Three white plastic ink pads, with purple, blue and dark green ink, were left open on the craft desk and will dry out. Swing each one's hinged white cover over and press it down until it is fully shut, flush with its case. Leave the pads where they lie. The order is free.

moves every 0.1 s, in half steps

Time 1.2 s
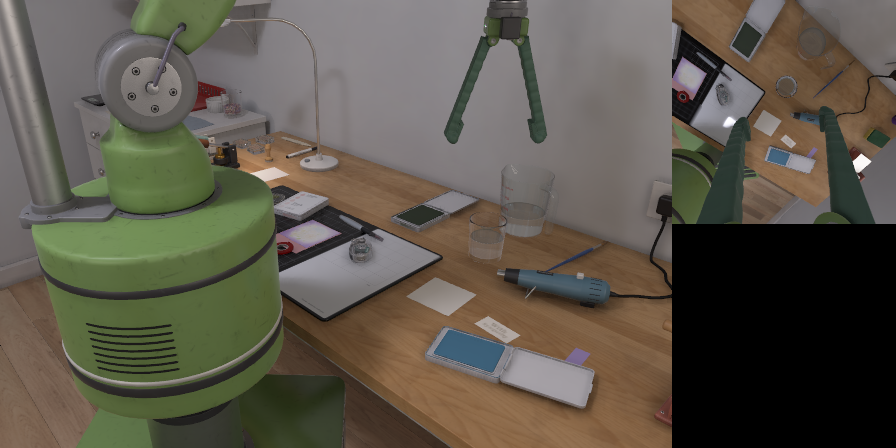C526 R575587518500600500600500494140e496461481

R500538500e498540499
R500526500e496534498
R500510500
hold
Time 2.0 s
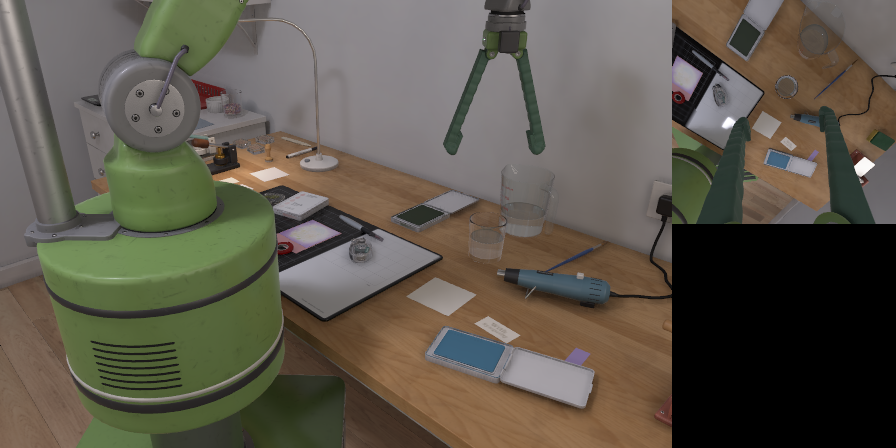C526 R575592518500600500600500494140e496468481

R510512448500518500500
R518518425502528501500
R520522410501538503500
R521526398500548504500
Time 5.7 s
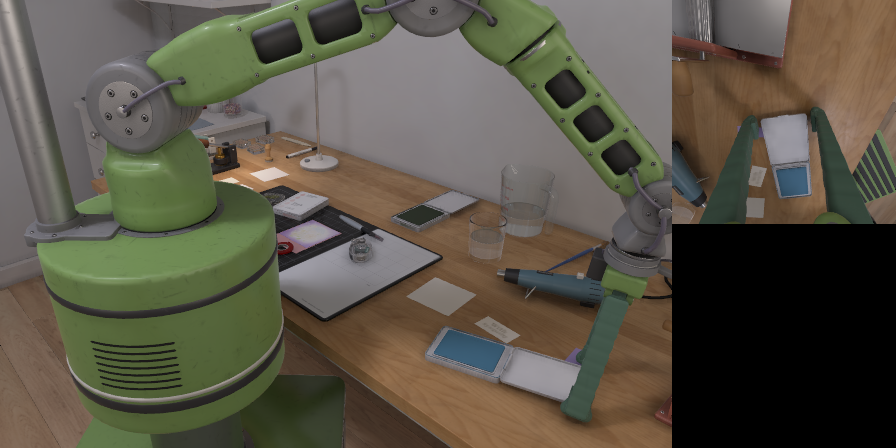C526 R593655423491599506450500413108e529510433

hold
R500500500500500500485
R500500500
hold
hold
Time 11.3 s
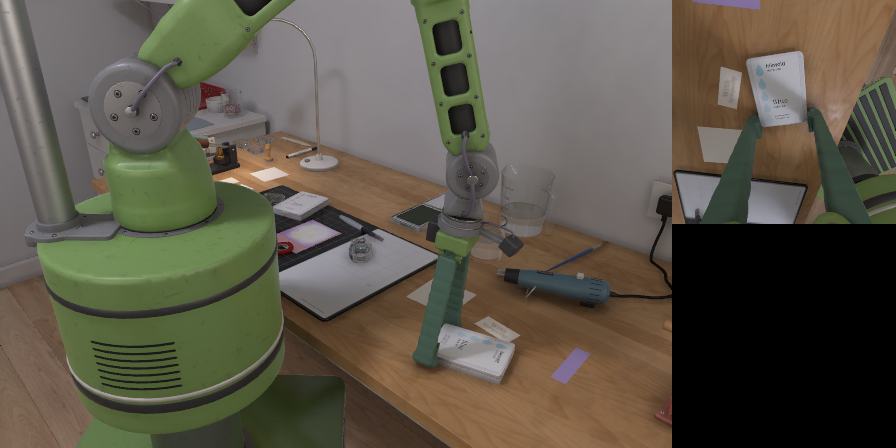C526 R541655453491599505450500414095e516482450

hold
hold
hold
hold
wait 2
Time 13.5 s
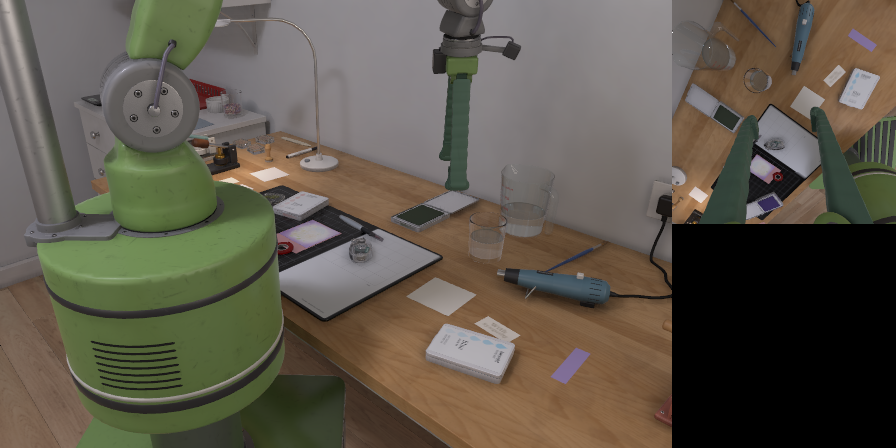C526 R556597513503599510496510401108e483457474

R530484620507472490500
R532490621505472489500
R532498621505474489500
R531504623505474489500
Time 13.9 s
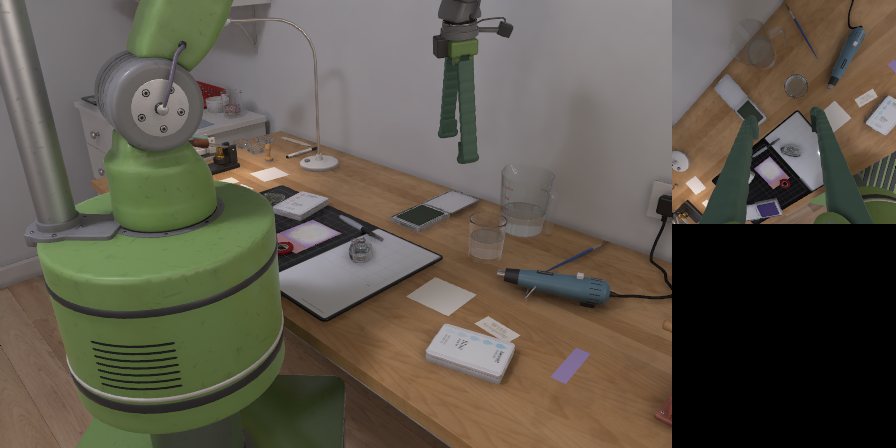C526 R562595540508599512517511402108e486463486

R532510621503472488500
R532516621504472486500
R531524619504474486500
R531532617503476488500
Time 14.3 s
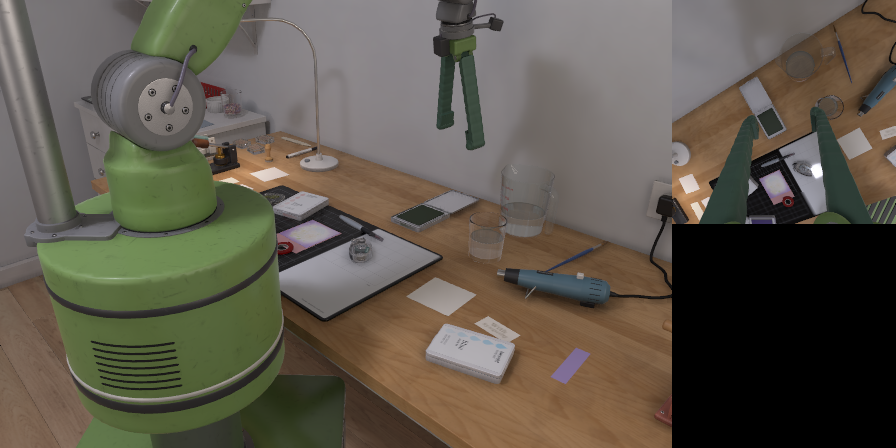C526 R568597564513598515535509407108e491474500

R532542615503476488500
R532552610503478488500
R532564606504480486500
R531576599503480488500
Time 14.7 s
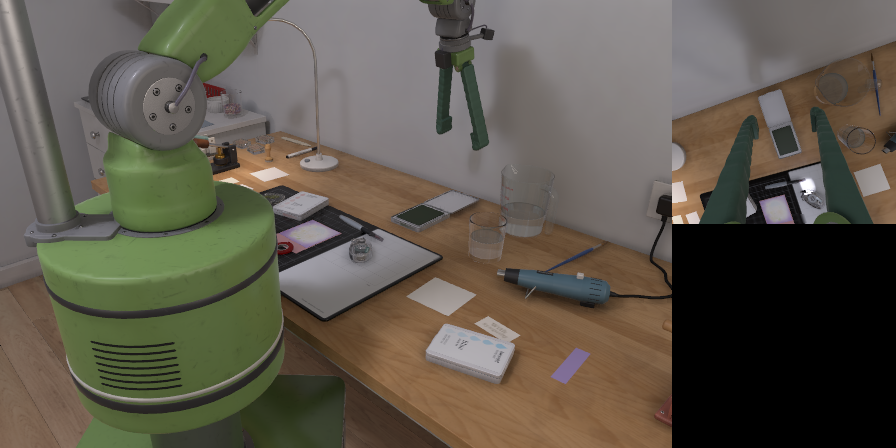C526 R576609592518597517554505416108e497492515

R528588585502480490500
R526594570503482488500
R523592552502488490500
R518584534503490493500
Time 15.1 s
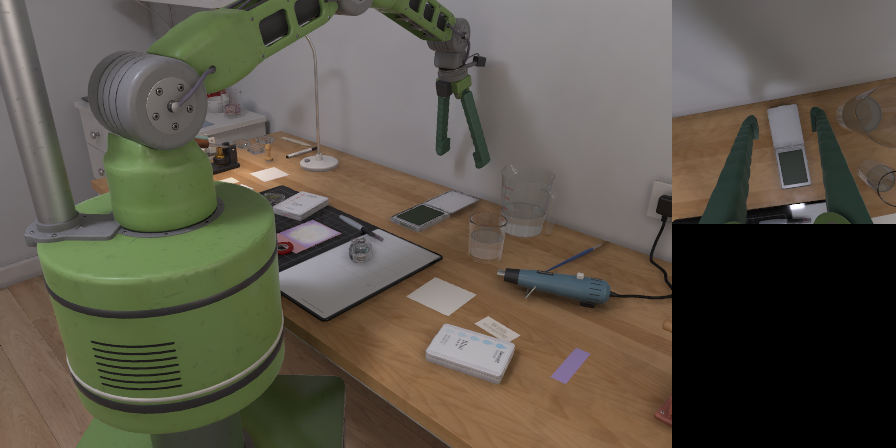C526 R581628607521596518564501423108e501516525

R513572519503492493500
R509552509
R505528504503498497500
hold
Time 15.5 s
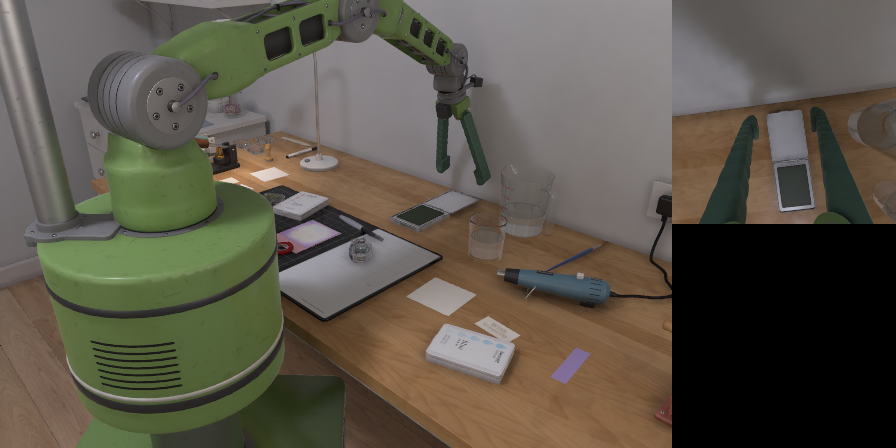C526 R582639611523595521567500426108e503525527

hold
R500502500500500500500
hold
hold
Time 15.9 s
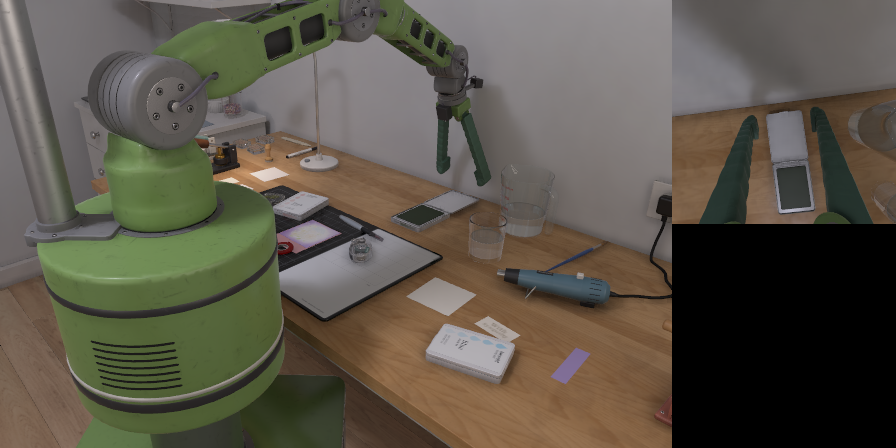C526 R583639610523595521567500426108e503525527

hold
R504512502
R507526505
R507536510
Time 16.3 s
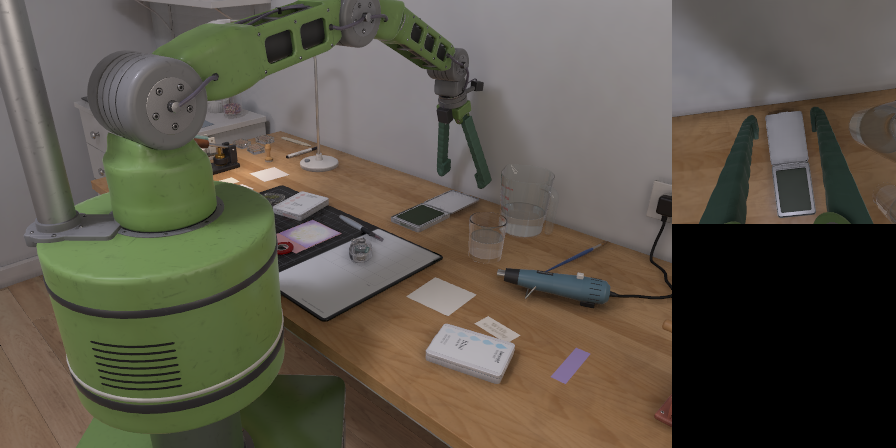C526 R583642611523595521567500426108e503529528

R508538512501500498500
R510538511
R511538509
R508532508503500499500
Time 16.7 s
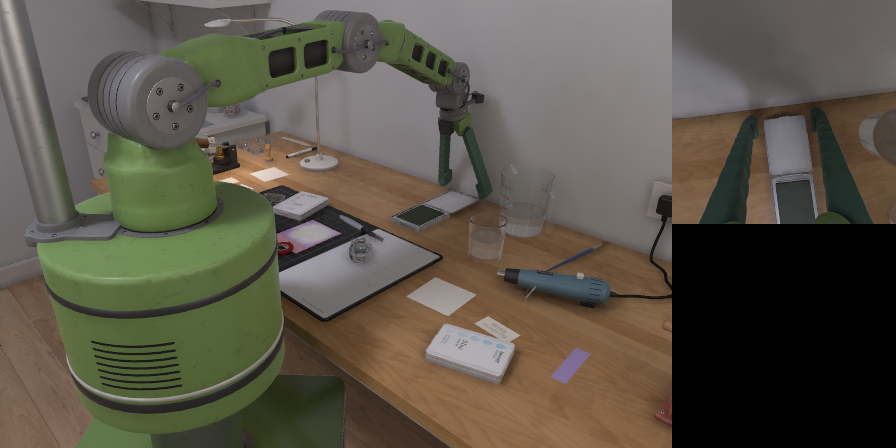C526 R585651613523595521567500426108e504541529

R506526507
R507516505
R505512504
hold
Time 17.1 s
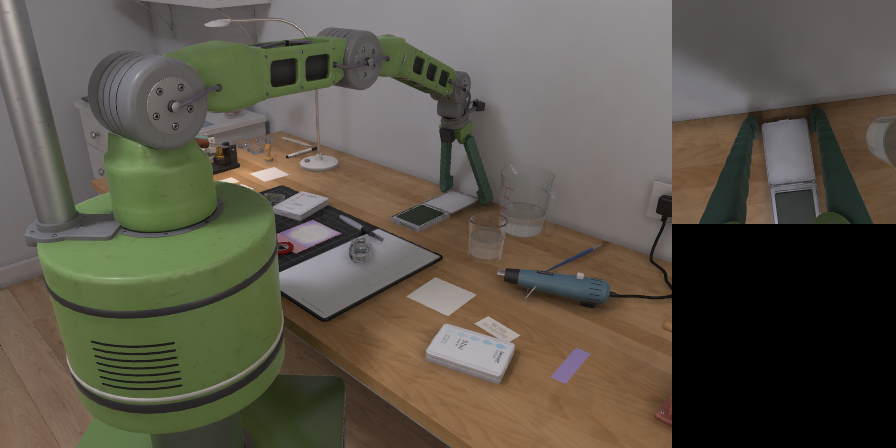C526 R586655614523595522567500426108e504547529

R500502500
R500500500500500500485
hold
hold
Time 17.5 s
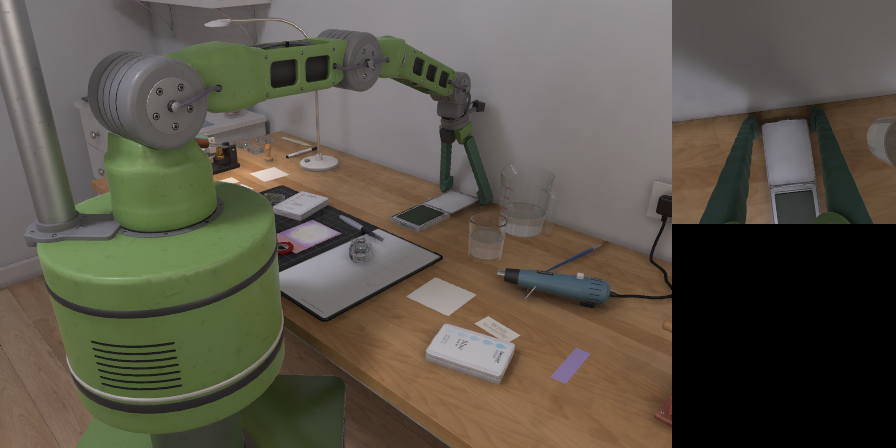C526 R586655614523595522567500426108e504548529

hold
hold
hold
hold
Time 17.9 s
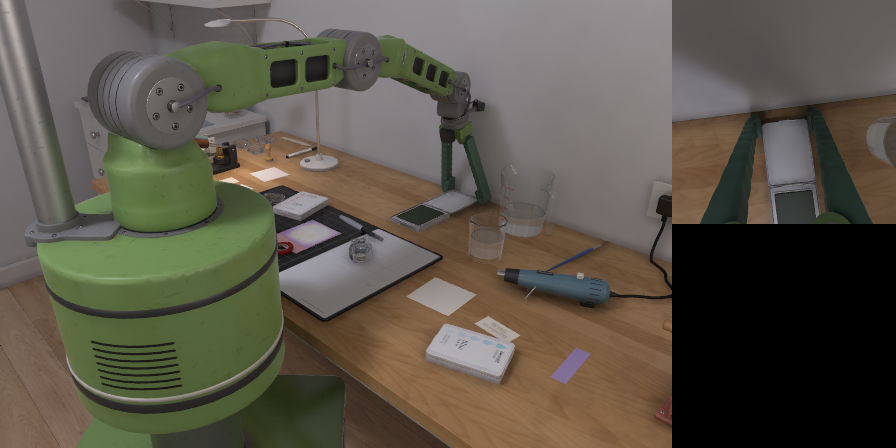C526 R586655614524595522567500426094e504547529

hold
R500494500
R500486500500500500500
R498474499
R497468497497500501500
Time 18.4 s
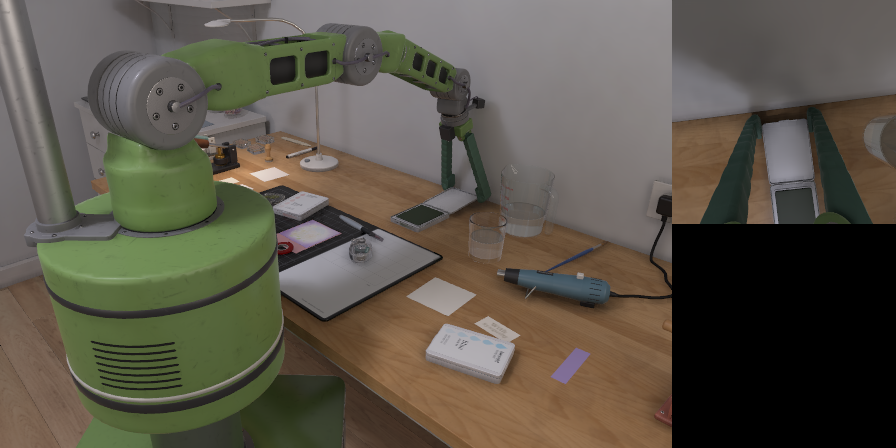C526 R586652614524595522567500426094e504544529

R493462495496500505500
R491458491495500507500
R487450485492500508500
R480446480491500509500
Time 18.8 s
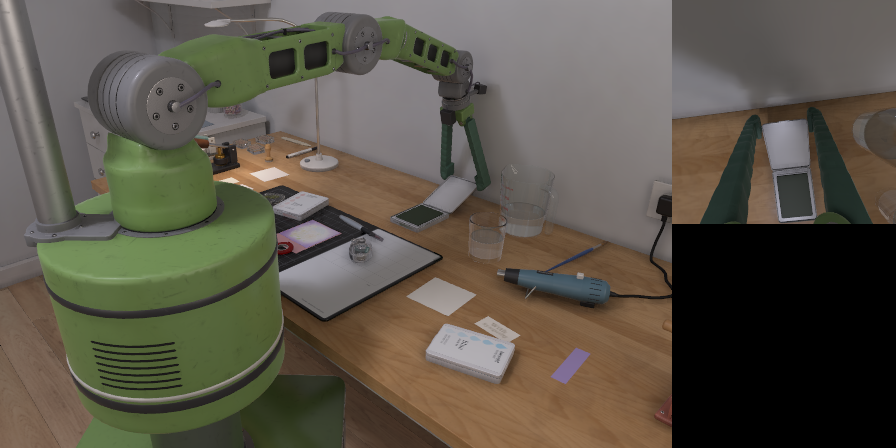C526 R584642612520596518567500426095e504539529

R475446478491500511500
R469446471488500512500
R463452466488500512500
R458460462491500511500
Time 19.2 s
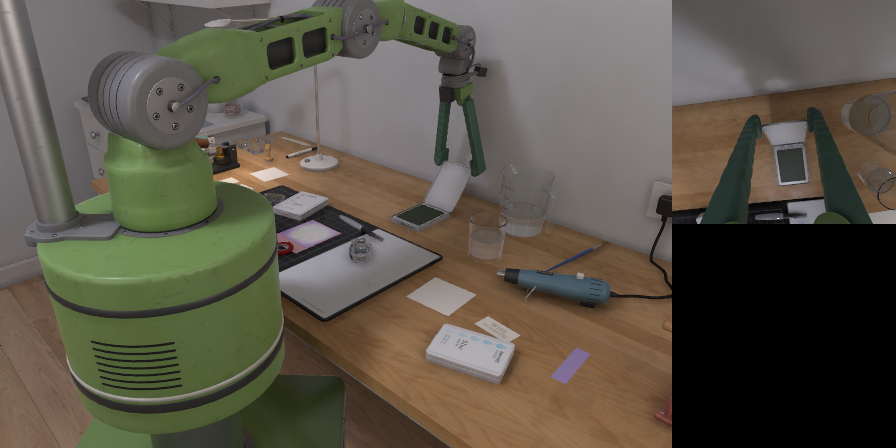C526 R579632607513598512567500426095e503530528

R455466458492500508500
R457474459
R467484470503500497500
R478490480509500489500
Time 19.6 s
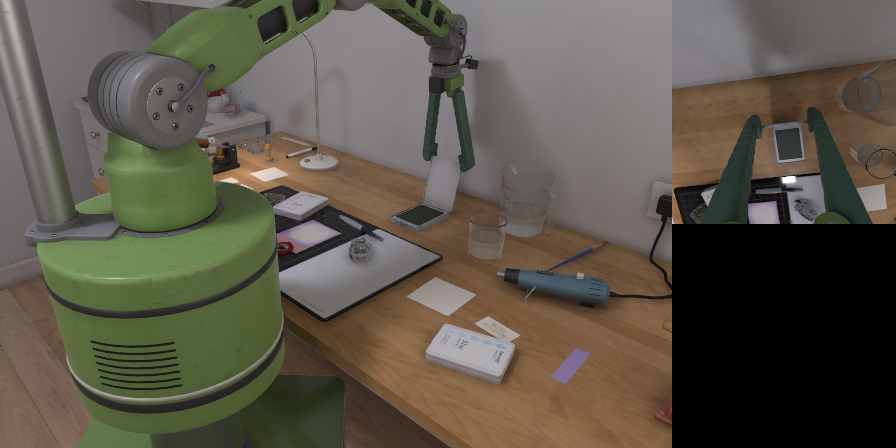C526 R570626599510599509567500426095e499509524

R482494481514500484500
R479494482516500483500
R479496478517500481500
R477498477517500481500
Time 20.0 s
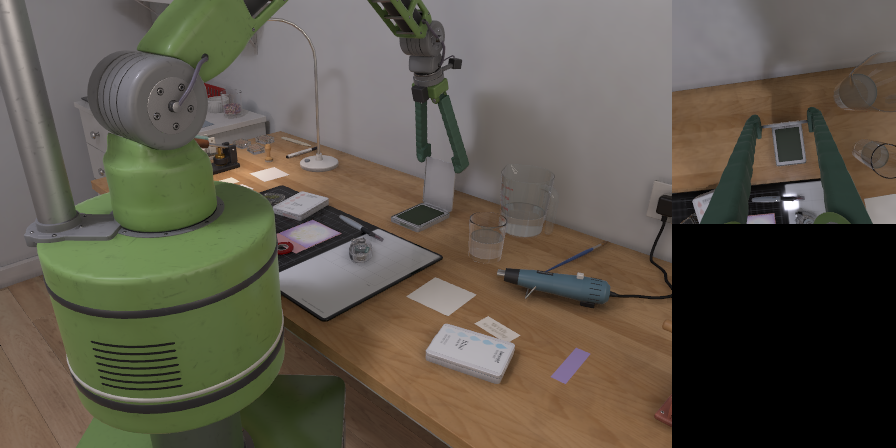C526 R565624595523595521567500426095e492490518

R474504475515500485500
R469512471510500487500
R461522465504500495500
R453530462496500505500
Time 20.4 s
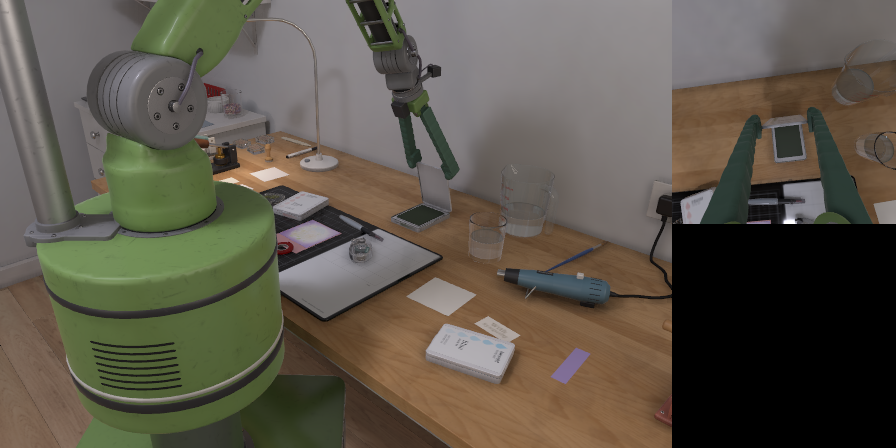C526 R557626588533589531568500426095e487481514

R456538461489500510500
R458546462487500514500
R463550466486500516500
R466554468484500517500
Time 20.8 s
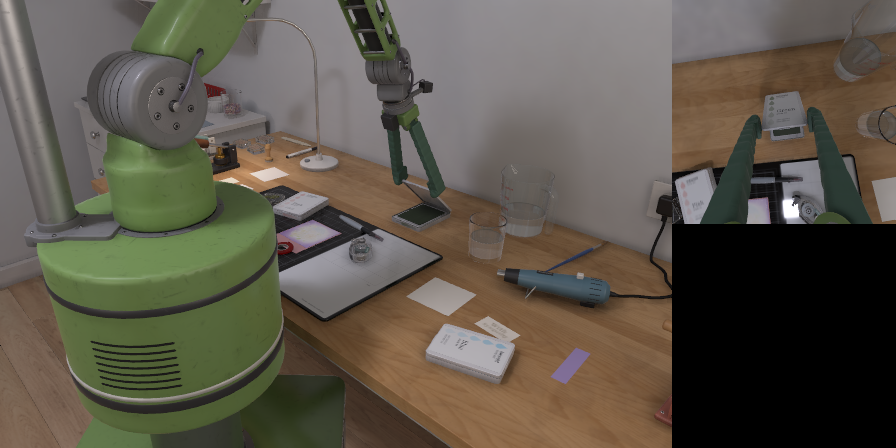C526 R548635579525594523568500426095e488482514

R474554475485500515500
R479554482488500512500
R484548486491500509500
R490544489
